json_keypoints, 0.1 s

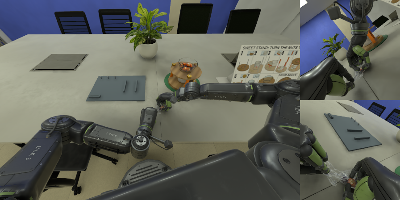R 415 -184 0, -13 25 -96, 90 43 -1, 6, tips 20 31 107, 18 62 108, 6 44 74, -10 40 66, -22 39 60. L 370 -122 26, 51 -28 -81, -72 37 -58, 0, tips 12 -42 124, 17 -54 126, 6 -45 63, -11 -43 56, -22 -42 51. Base. Head -16 50. Camera 95 -23 507, 61 -17 -77, -27 -96 0
{"right": {"points": [430.0, -213.4, 115.6, 402.9, -189.3, 0.4, 426.7, -177.9, 0.2], "thumb": [19.9, 31.4, 106.9], "index": [18.1, 61.9, 108.2], "middle": [6.4, 43.8, 74.2], "ring": [-10.1, 40.1, 65.8], "little": [-21.6, 38.9, 59.5]}, "left": {"points": [308.3, -88.2, 123.2, 362.4, -118.2, 19.9, 376.8, -125.7, 31.5], "thumb": [12.4, -42.4, 124.1], "index": [16.8, -53.9, 126.3], "middle": [6.3, -44.8, 62.7], "ring": [-10.5, -43.1, 55.8], "little": [-22.0, -42.0, 51.1]}, "base": [0.0, 0.0, 0.000], "head": [-0.272, 0.879]}

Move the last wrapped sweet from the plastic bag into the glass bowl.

{"right": {"points": [428.7, -211.5, 115.4, 402.7, -186.9, 0.2, 423.8, -176.8, 0.0], "thumb": [16.4, 33.9, 105.8], "index": [18.1, 60.7, 107.8], "middle": [6.2, 43.9, 74.0], "ring": [-10.3, 40.4, 65.0], "little": [-21.4, 38.9, 59.6]}, "left": {"points": [308.6, -88.3, 123.3, 362.5, -117.8, 19.7, 377.1, -125.4, 31.4], "thumb": [18.8, -72.5, 108.6], "index": [22.7, -19.1, 107.8], "middle": [6.3, -44.6, 62.8], "ring": [-10.8, -43.4, 55.6], "little": [-21.5, -41.9, 51.0]}}
